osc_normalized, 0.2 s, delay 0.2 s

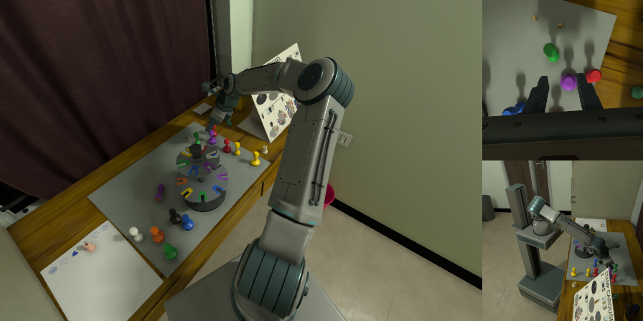R 657 -151 110, 35 35 -87, 69 -72 -1, 38. Base. Camera -9 109 697, 56 -34 -75, -52 -85 0

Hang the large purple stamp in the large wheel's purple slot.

[0.002, -0.003, 0.002, 0.000, 0.000, 0.000, 0.30, 0.000, 0.000, 0.000]
